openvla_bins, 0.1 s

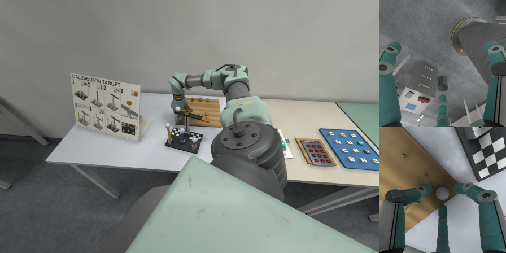R -57 -53 865, 0 67 75, -98 14 -13, 45, tips 0 -30 147, 26 15 147, -27 16 147. L -429 248 68, 0 67 75, 52 -64 57, 142, tips 0 82 147, 71 -41 147, -71 -41 147. Base. Head -59 48. Camera 646, 0 -66 -75

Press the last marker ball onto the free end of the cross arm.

128 128 128 128 128 128 39 128 132 128 125 127 128 131 126 128 128 128 128 128 128 128 255 128 128 128 128 128 128 128 128 128 128 128 128 128 128
